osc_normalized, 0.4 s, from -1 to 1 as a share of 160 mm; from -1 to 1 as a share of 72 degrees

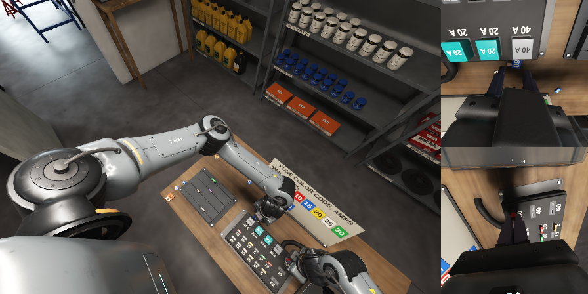R 395 -137 85, 0 0 -100, -98 -19 0, 8. L 413 61 51, 0 0 -100, 2 100 0, 41. Base. Camera 196 55 893, 26 40 -88, 84 -55 0

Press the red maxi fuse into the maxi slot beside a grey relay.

[0.001, 0.000, -0.014, 0.000, 0.000, 0.000, 1.00, -0.002, -0.001, -0.033, 0.000, 0.000, 0.007, 0.13, 0.000, 0.000, 0.000]
